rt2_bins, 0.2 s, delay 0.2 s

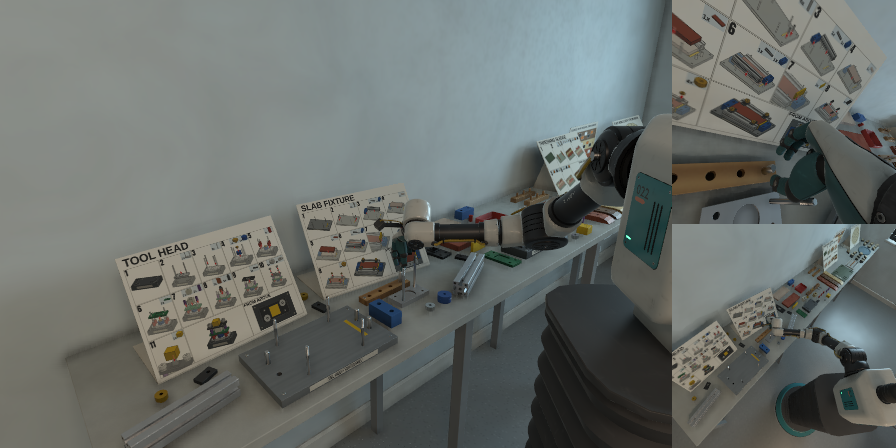R 379 -645 79, 0 0 -100, 26 -97 0, 28, tips 15 25 125, 24 68 125, 7 68 125, -10 40 66, -22 39 59. Base. Camera 394 572 664, 14 -93 -35, -99 -13 -4

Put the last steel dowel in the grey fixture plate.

0 128 128 124 128 128 128 180 128 128 128 128 128 128 128 128 128 128 128 128 128 128 128 128 128 128
